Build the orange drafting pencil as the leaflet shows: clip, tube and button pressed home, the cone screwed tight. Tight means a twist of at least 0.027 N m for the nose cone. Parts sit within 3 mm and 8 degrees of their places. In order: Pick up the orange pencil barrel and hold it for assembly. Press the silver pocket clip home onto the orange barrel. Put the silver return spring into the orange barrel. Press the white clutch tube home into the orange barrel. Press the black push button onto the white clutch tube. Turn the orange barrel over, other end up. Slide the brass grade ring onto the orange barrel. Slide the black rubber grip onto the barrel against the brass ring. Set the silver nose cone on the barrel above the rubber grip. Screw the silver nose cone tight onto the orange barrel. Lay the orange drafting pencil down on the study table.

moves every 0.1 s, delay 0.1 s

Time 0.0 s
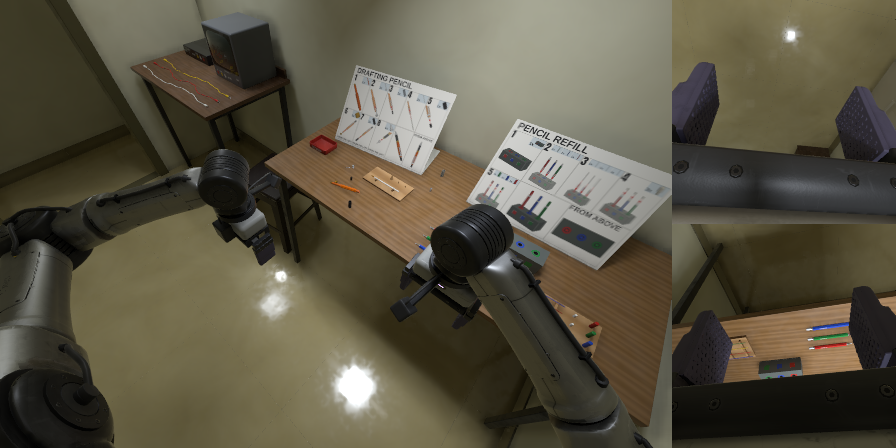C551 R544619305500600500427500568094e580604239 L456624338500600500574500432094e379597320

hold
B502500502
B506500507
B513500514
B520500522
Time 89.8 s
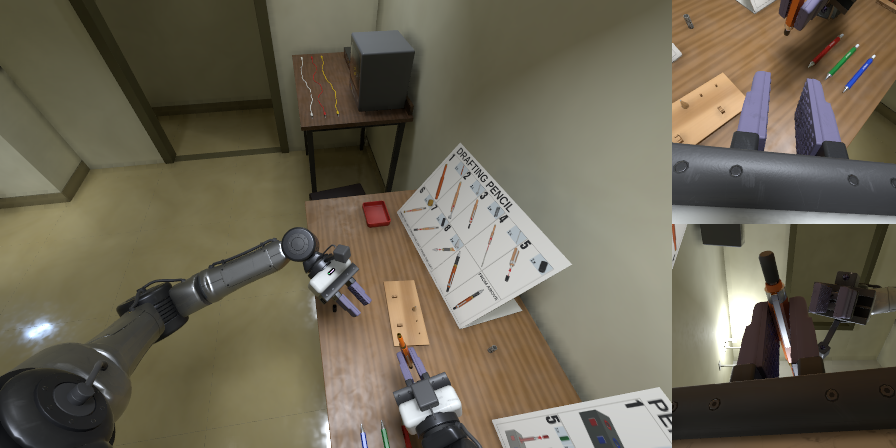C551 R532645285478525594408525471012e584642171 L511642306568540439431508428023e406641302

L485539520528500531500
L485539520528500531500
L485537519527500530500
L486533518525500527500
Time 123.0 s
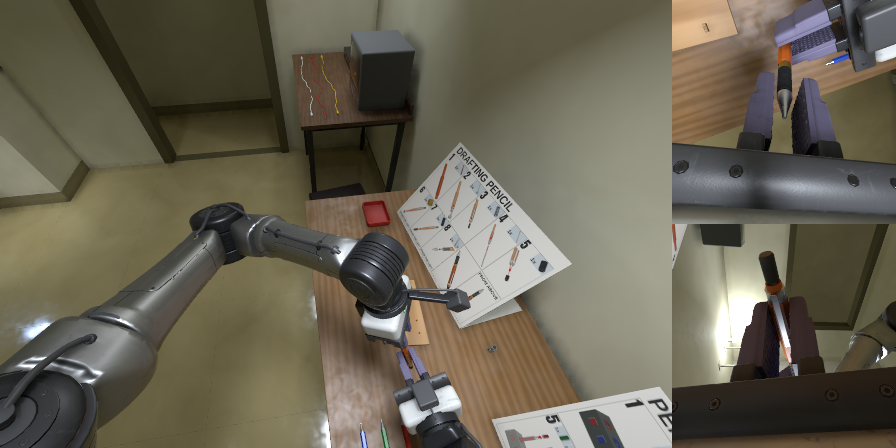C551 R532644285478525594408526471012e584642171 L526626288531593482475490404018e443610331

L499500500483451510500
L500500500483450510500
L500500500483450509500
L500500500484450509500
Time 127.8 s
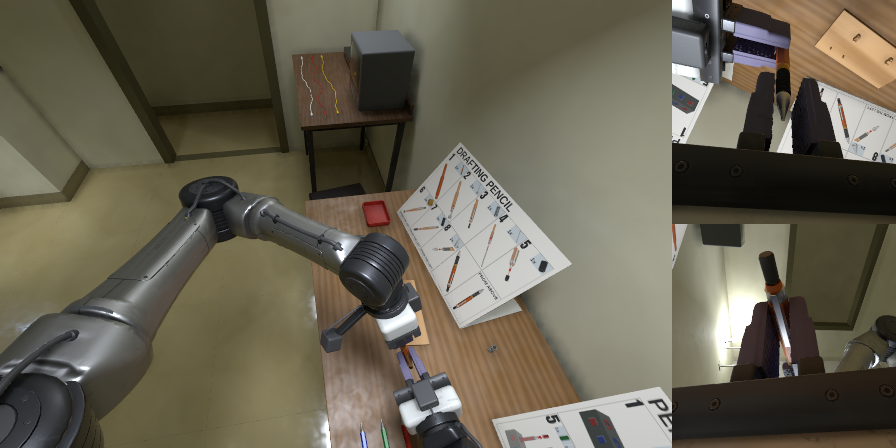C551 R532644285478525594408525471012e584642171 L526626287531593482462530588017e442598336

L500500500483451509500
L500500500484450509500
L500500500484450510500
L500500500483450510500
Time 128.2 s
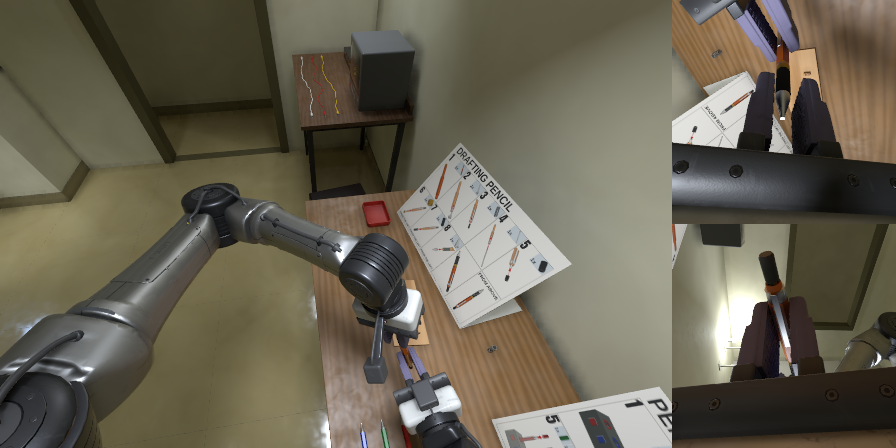C551 R532645285478525594408525471012e584642171 L526626287532593482414536537017e442601335

L500500500483450510500
L500500500483450509500
L500501500483450509500
L500501500483450510500
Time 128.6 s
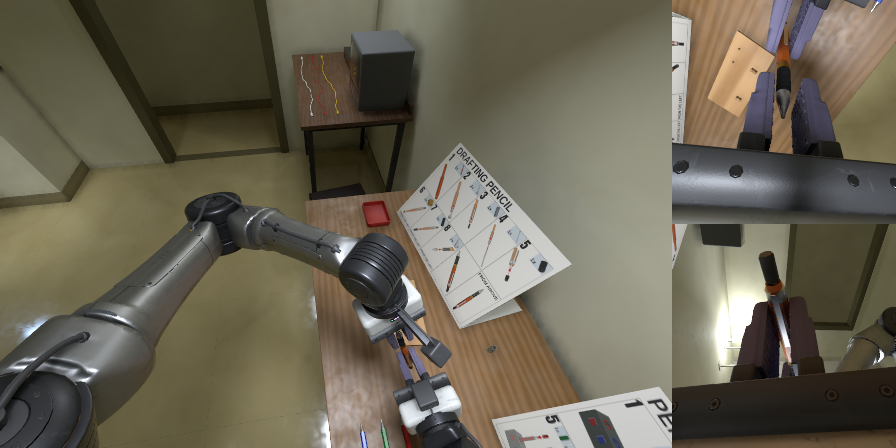C551 R532645285478525594408525471012e584642171 L526626288532593482416519449017e442606333

L500500500483450510500
L500500500483450510500
L500500500483451509500
L500500500483451509500
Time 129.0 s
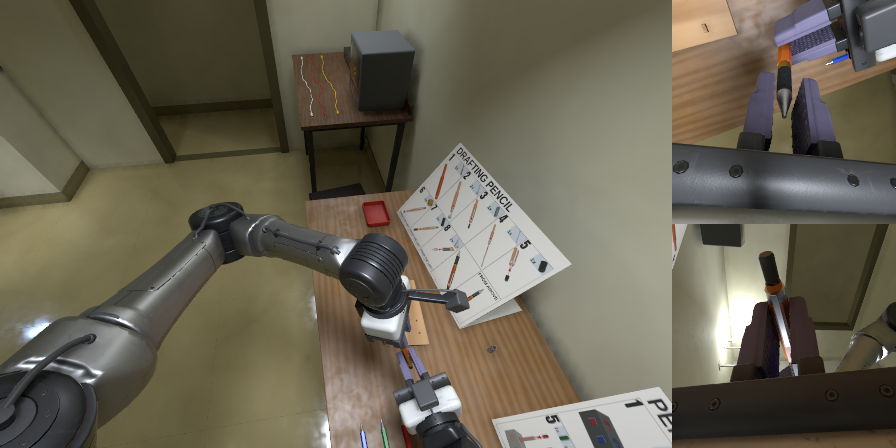C551 R532645285478525594408525471012e584642171 L526626288531593482474490404017e443610331

L500500500483450510500
L500500500484450510500
L501500500484450510500
L501500499483451509500
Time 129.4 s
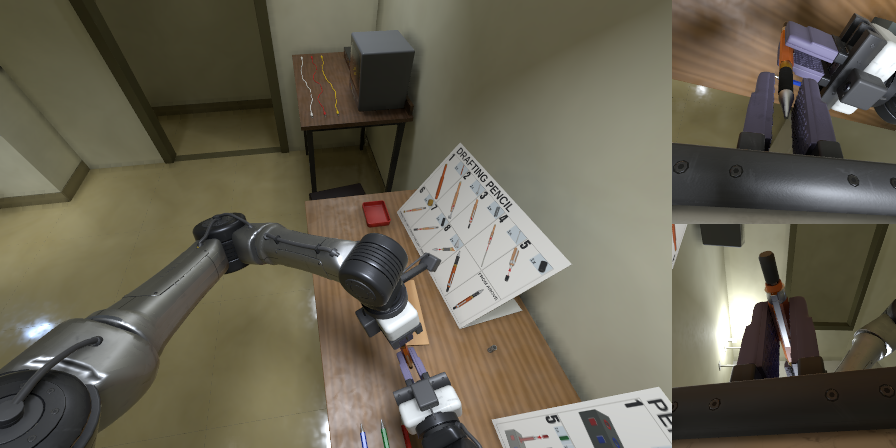C551 R532645285478525594408525471012e584642171 L526626288532593483549468419017e444615329

L500500500484453509482
L500500500488465507500
L500501500493479504500
L500501500497491502500
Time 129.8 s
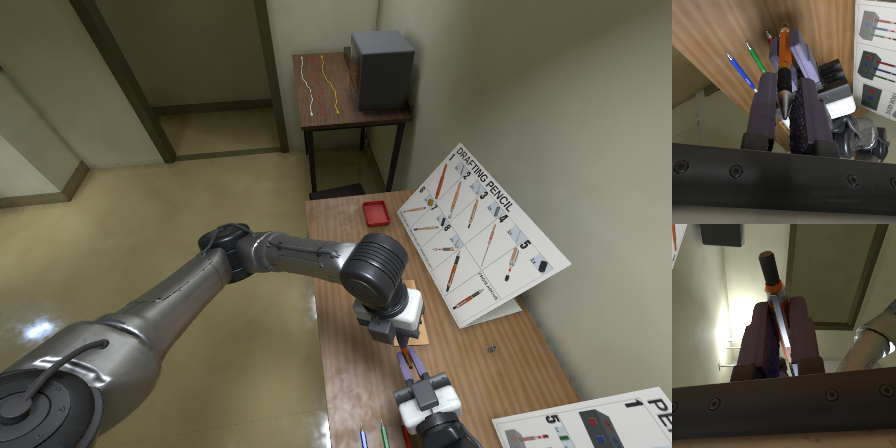C551 R532645285478525594408526471012e584642171 L526626287531593482588464469011e445620326

hold
L500500500500500500500
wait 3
L500501500507521496500
L500501500514542492500
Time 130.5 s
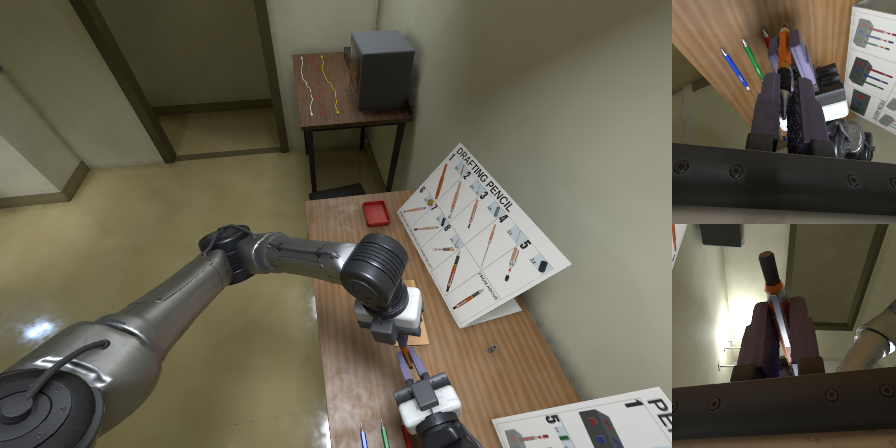C551 R532645285478525594408526471012e584642171 L526626287531593482590465474010e445621325

L500500500517549490500
L499500500517550491500
L500500500517550491500
L500501500517550491500
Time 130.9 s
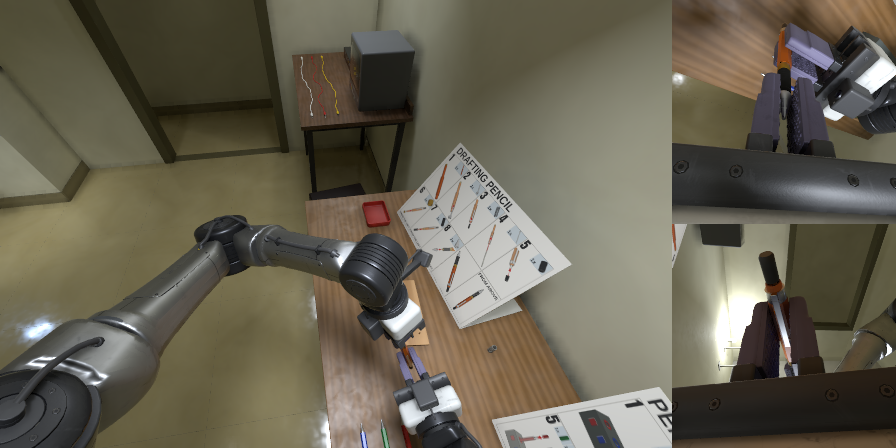C551 R532645285477525594408526471012e584642171 L526626287532593482545469416010e444616329

L500500500517550490500
L500500500517550490500
L499501500517550491500
L500500500517549491500
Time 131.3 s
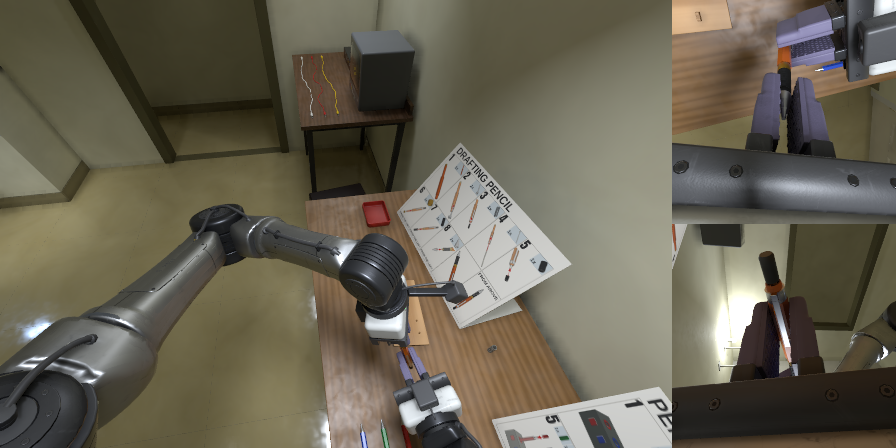C551 R532645285478526594408526471012e584642171 L526626287532593482470492405010e443611331

L500500500517550491500
L500500500517550491500
L500501500517550490500
L499501500517550490500
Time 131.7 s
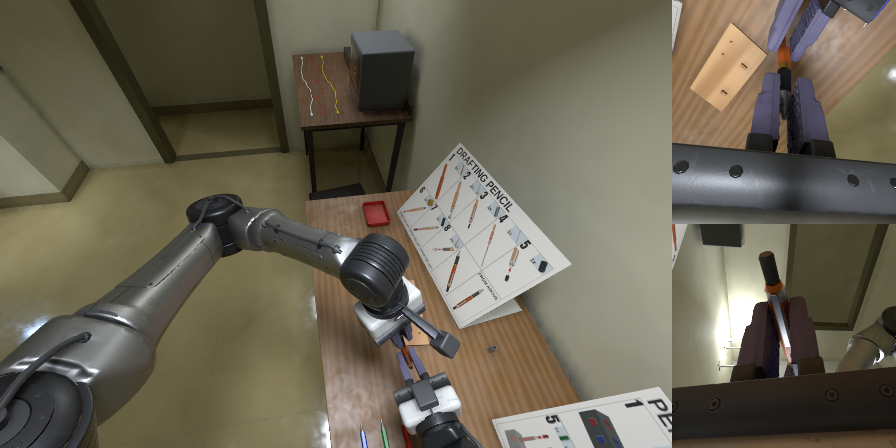C551 R532645285478526594408526471012e584642171 L526626287531593482414520453010e443606333

L499500500517550491500
L500500499517550491500
L500500499517550491500
L500501500517550491500
